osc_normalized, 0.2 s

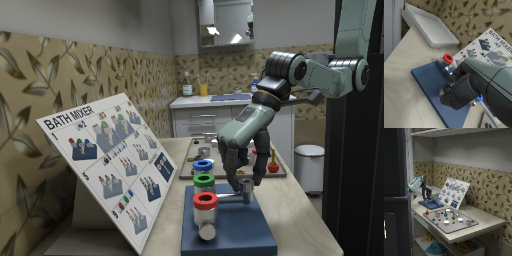R 625 -120 85, 1 1 -100, 88 -47 0, 16, tips 19 31 148, 21 80 150, 8 53 79, -14 50 70. Base. Camera 1104 140 337, -75 -62 -23, -63 78 -7

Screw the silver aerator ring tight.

[-0.002, 0.005, -0.002, 0.007, 0.008, -0.356, 0.98, 0.006, 0.019, -0.001, 0.007, -0.025, -0.005, 0.000, -0.001, -0.007, 0.000, 0.007, -0.007, 0.000, 0.000, 0.000]
